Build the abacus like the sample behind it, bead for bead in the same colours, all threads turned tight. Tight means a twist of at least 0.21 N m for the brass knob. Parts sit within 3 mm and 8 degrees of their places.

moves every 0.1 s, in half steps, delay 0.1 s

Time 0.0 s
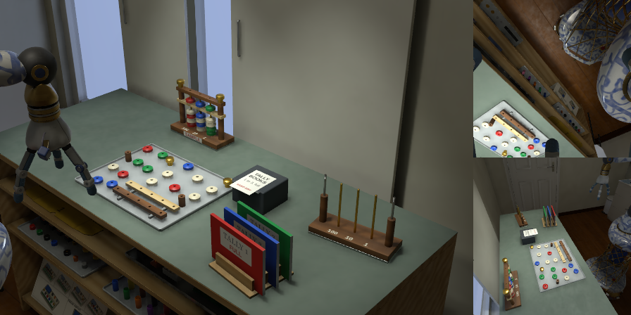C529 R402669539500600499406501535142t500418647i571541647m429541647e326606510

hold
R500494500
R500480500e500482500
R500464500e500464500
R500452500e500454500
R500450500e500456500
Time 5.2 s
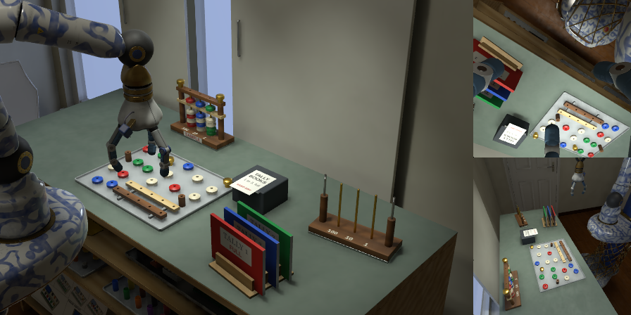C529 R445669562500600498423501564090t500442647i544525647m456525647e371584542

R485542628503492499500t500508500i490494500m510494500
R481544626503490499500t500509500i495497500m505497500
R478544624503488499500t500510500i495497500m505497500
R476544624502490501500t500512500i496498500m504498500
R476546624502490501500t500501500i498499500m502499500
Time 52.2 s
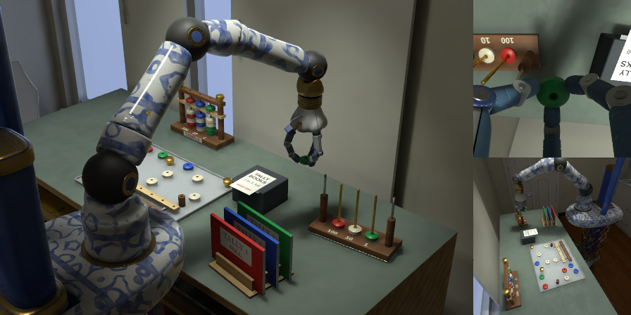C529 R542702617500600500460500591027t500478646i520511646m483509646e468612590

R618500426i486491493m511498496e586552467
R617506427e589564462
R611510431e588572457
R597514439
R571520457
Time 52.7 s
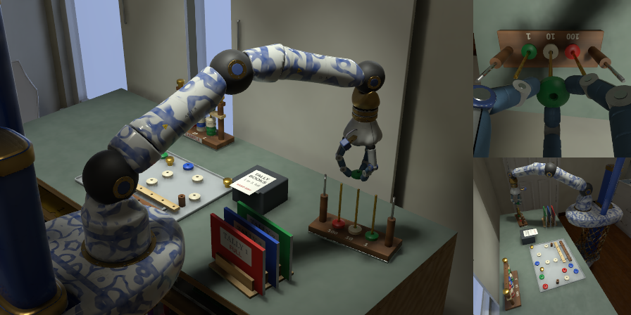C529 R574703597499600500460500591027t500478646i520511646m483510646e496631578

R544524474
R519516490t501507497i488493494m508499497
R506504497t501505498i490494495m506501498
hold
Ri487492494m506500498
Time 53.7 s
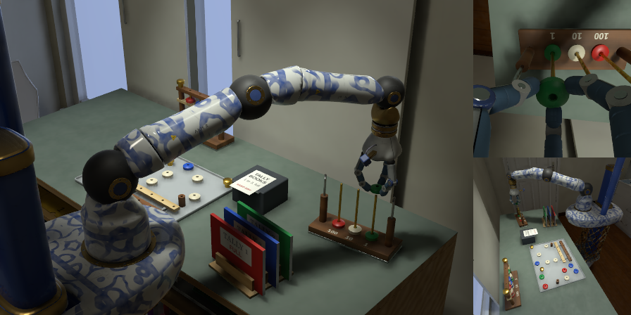C529 R580711593500600500460500592028t500478646i520511646m483512646e501640574

R500526500t501506498i488493495m506497498
R500532500
R500546500
R500558500
R500564500
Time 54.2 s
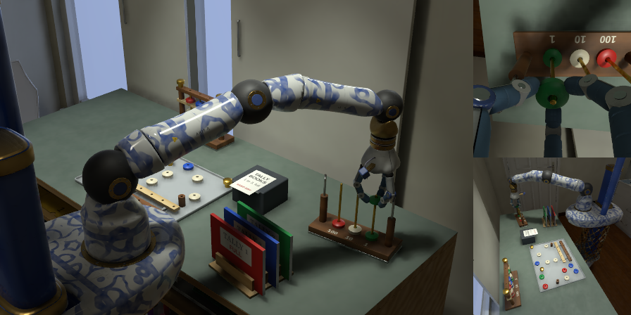C529 R580719593500600500460500592028t500478646i519511646m482512647e502642575

R500564500
R501552498t501506498i489494495m507496497
R501538498
R502518501
R502506501
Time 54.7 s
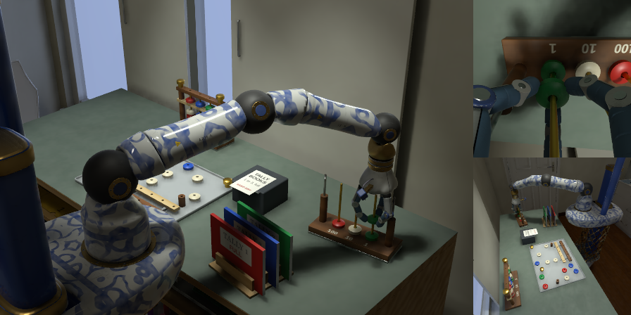C529 R580733593500600500460500591028t500478646i519512646m482511647e503649576

hold
Rt501507497i488492494m508495496
Rt501506498i491494496m507496497
Rt500502499i497498499m502499499
R501498498t500499500i500501500m500501500
R500496500t500498500i501501500m499502500
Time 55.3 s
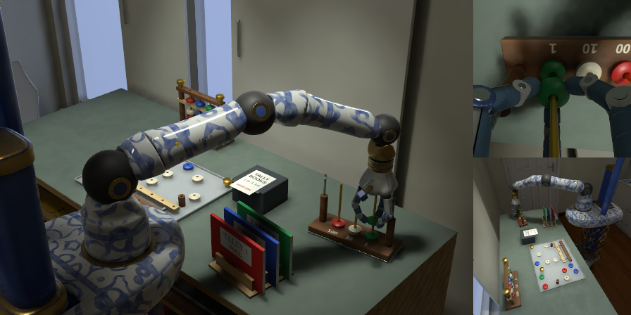C529 R580733594500600500460500591029t500478646i520512647m482511646e503649576

R500496500t500498500m498502500
R500496500t500497500i501501499m498502500
R500492500t500494500i505502499m494504500
R498472499t500489500i511506499m489506500
R498448499i509504500m490505500
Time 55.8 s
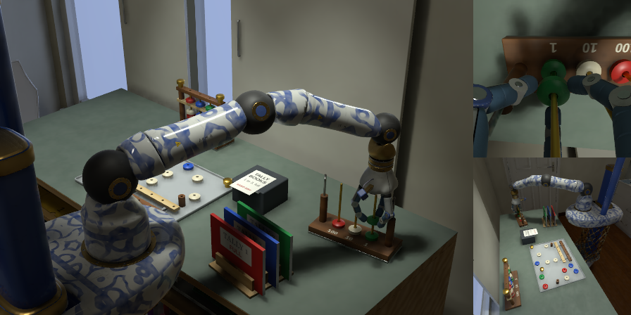C529 R580731594500600500460500591038t500472646i523514646m478514646e503648576

R500416500
R500394500m497501500e489462496
R498390499
R491404504
R465434515500498500500
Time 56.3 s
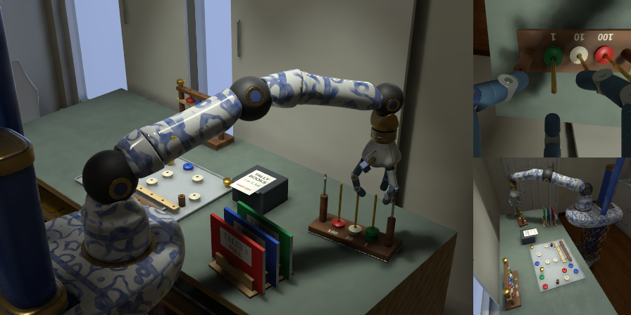C529 R580711593500600500460500592055t500465646i531518646m469518646e501640575

R431466531500494500500
R396484544500492500500
R380494548499492502500
R371498553499490502500e401422535
R367502555499488502500e402434529
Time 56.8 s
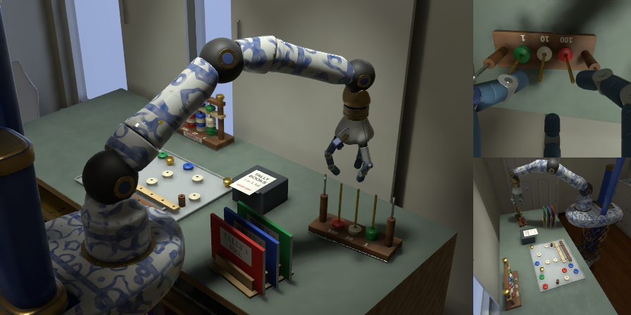C529 R558701603501600501455500589055t500465646i531518646m469518646e479615583

R367506555499488502500e408444518
R368512553499488502500e415454510
R370518554499486502500e421462507
R370520554499486502500e426468505
R371522553499486502500
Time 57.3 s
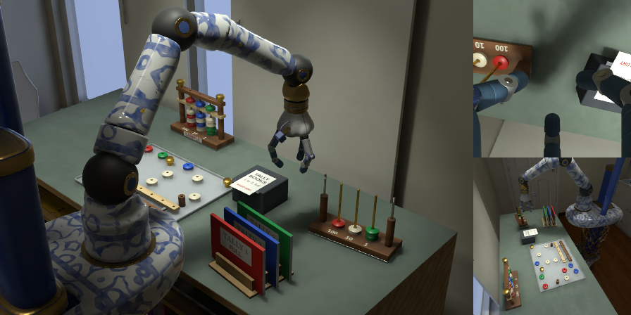C529 R528703616501600501446500584055t500465646i531518646m469518646e460604586

R370524554499484502500
R373524553499484502500
R373526553499484502500
R373526553499484502500e441498511
R373526553499484502500e441502516
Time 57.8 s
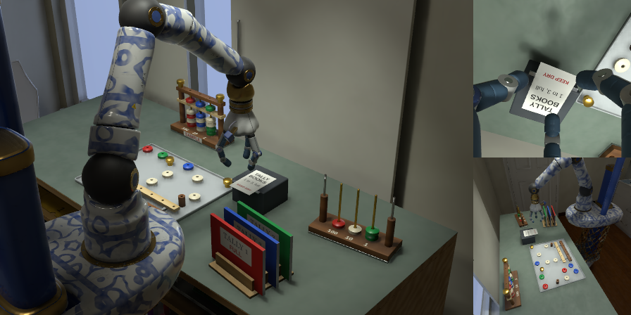C529 R491710632500600500434500575055t500465646i531518646m469518646e441599588

R370528554500484500500e443506517
R373530553502486501500e445510518
R374530552502486501500
R373530553499486502500
R374532552499486502500
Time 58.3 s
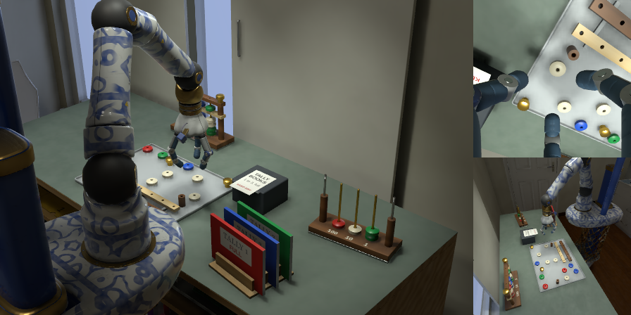C529 R458718646501600500424501565055t500465646i531518646m469518646e426602593

R375534553502486501500
R374534554502486501500e440536526
R373534553502488501500e437542527
R374534552502490501500e440548526
R376536551502490501500e442554527
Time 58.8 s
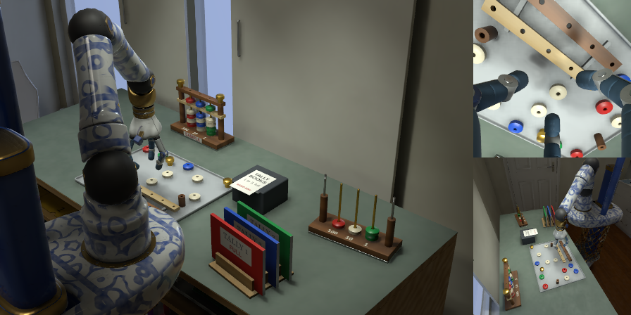C529 R425727660501600500417501556055t500465646i531518646m469518646e410613600

R387540548502492501500
R405544541502494501500
R439546528502496501500
R472544514
R493528505
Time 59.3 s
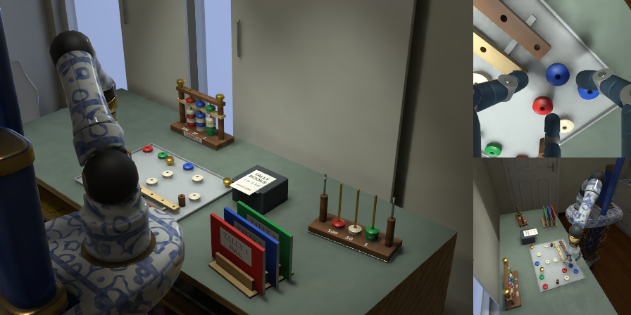C529 R402737670501600500414501551055t500465646i531518646m469518646e401624605

hold
hold
hold
hold
hold
R502518501t500504500i497498500m504497500
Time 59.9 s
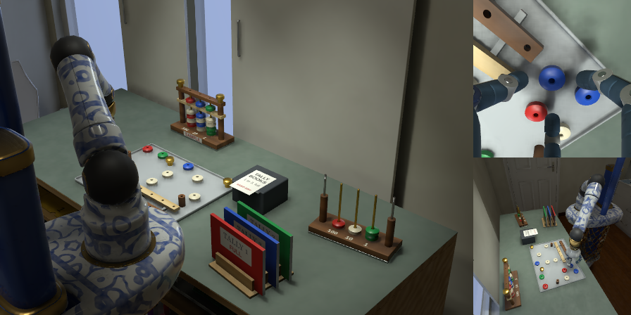C529 R401741671500600500414500551055t500465646i531518646m469518646e401627607

R502536501
R502544501
R502538501t500504500i497498500m504498500
R503524499i497498500m504498500
R500508500t500504500m504498500
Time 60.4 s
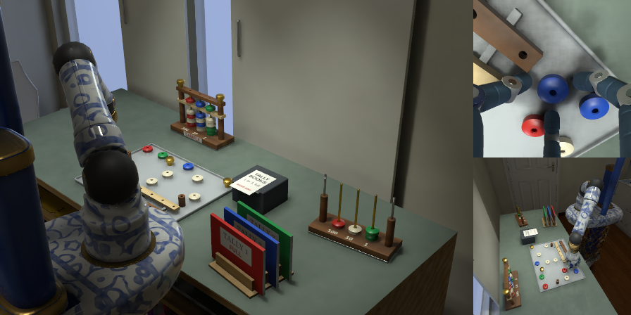C529 R401749671500600500414500551045t500470646i527516646m474515646e401632610

Rt500504500i497498500m504498500
Ri497499500m504498500
Rt500504500i497499500m504498500
Rt500504501i497499501m504498500
Ri497498501m504498500
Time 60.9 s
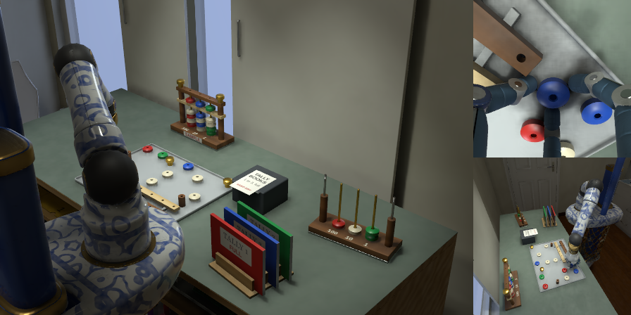C529 R401750671500600500414500551035t500475646i524514646m479512646e401632610

Rt500504500i497498500m504498500
Rt500506500i495497500m502499500
Rt500504498i496498498m504498498
Rt500507497i491495496m509494496
Rt500510495i486491493m514491492
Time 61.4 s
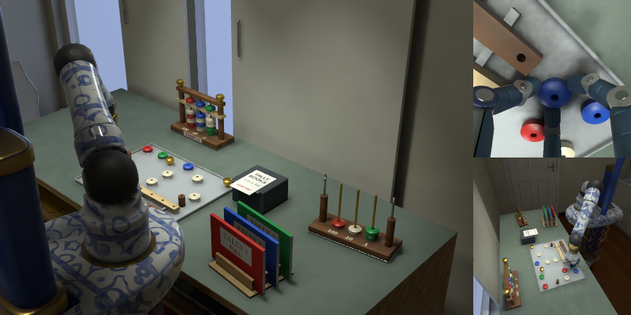C529 R401749671500600500414500551029t500479647i521513647m482511647e401632610

hold
Ri487492494
Rm513493494
hold
hold
R506478497
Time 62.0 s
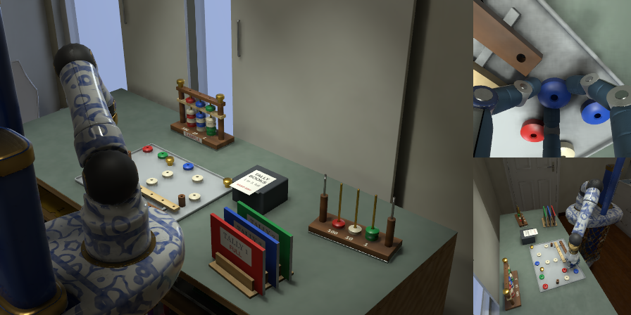C529 R401749671500600500414500551027t500479646i521512646m482510646e401632610

R518456492
R553446479499504502500e521450482
R584450466499506502500
R608452457498508499500
R620454452498510499500
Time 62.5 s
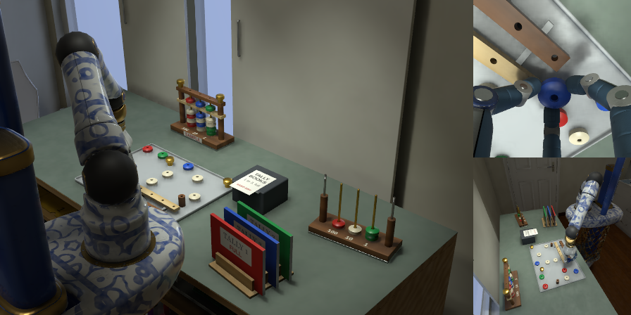C529 R411740667499600500415499553027t500479646i521512646m482510646e405623606

R624456449498512499500
R626456448500512500500i486493494m514494494
R626456448498514499500e557458472
R626458448498514499500e551464473
R623460451498514499500
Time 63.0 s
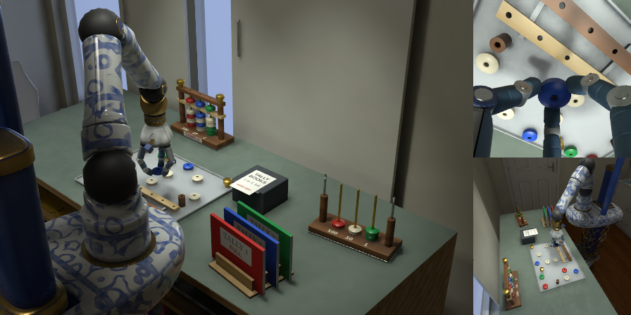C529 R445727653500600500422499562027t500479646i521512646m482510646e424607598

R625460450498516499500
R626460448498516499500
R626462448500516500500
R625464450500516500500e549490481
R625464450498518499500
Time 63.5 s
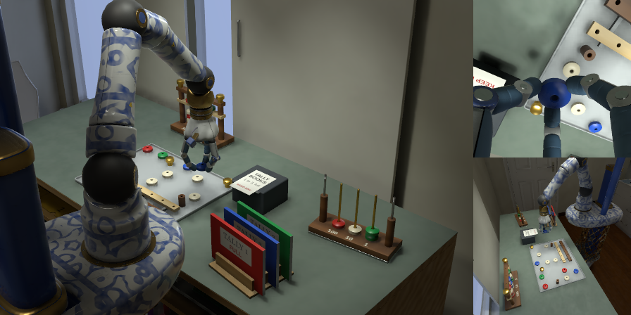C529 R478717639499600501431499573027t500479646i521512646m482510646e439601591

R623464451498516499500
R625466450499516497500
R628468449501516498500
R625468450500516500500
R626468448500516500500e560522499
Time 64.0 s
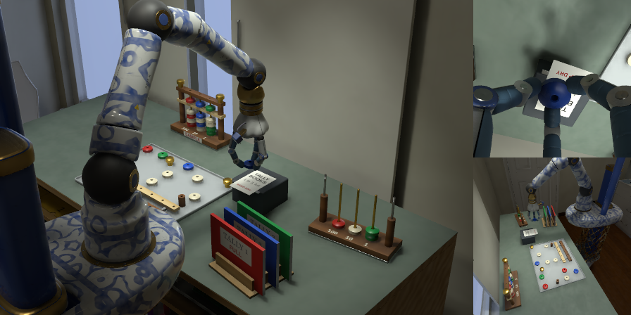C529 R507709627500600500442500581027t500479646i521512646m482510646e451602588

R626472448499514497500
R628476449499514497500
R629480447500514500500
R631488448500512500500
R628498449501510498500
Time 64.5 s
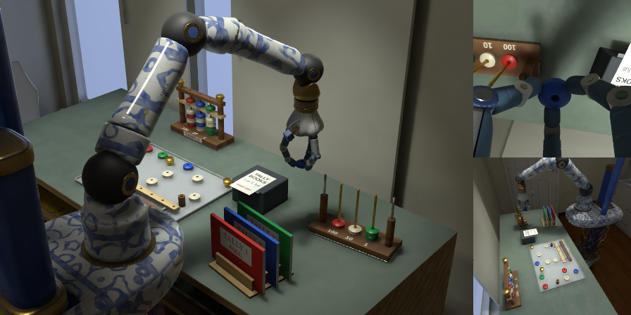C529 R543702612499600500454500589027t500479646i520512646m482510646e474612586

R617508452501510498500
R603514458501508498500
R576520469e558562486
R549524481
R522516494501502498500
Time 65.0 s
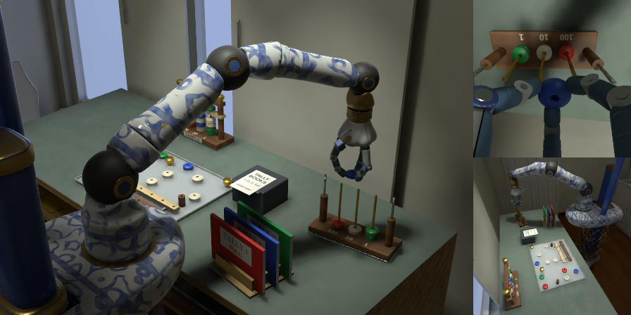C529 R568704601499600500460500591027t500479646i520512646m482510646e491627581

hold
R500500500501500498500
hold
Rm515494493
R500502500
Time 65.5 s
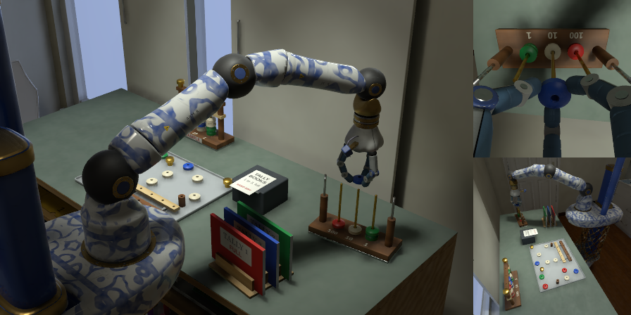C529 R571707600500600500460500592027t500479646i520512646m482510646e493629581

R500512500
R500524500
R500528500
R500528500
R500530500
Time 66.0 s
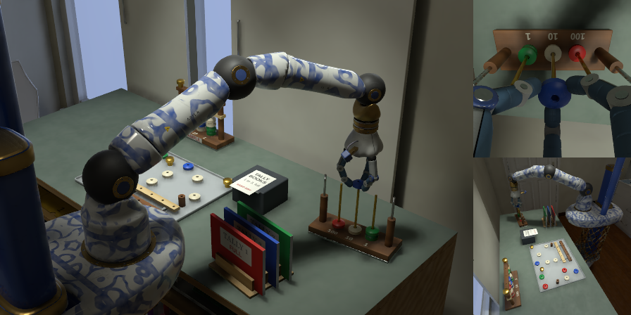C529 R571711600500600500460500592027t500480646i521512646m483510646e493631581

R500538500
R500552500
R500564500
R501570498
R500568500
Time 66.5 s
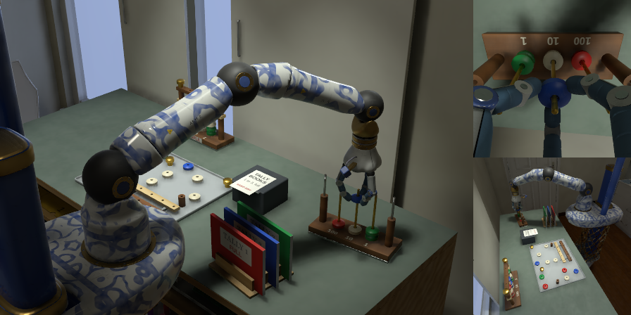C529 R571724600500600500460500592027t500479646i521512646m483510646e496637582

R498556499
R500540500
R500522500
hold
hold
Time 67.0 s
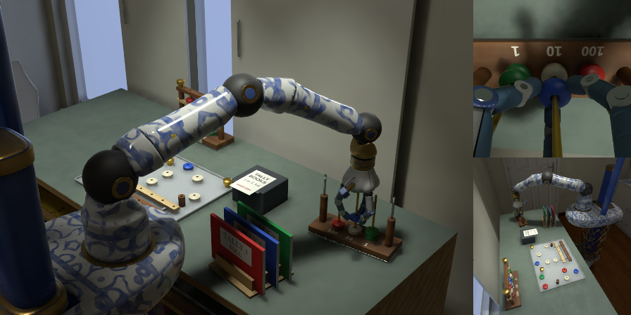C529 R571735600500600500460500592027t500479646i521512646m483510646e497642583

hold
R500498500t500507497i489495496m511495495
R500496500t500502499i496498499m504498499
Rt500499500i501500500m499500500
R500496500t500499500i501500500m499501500
Rt500498500i501501500m499501500
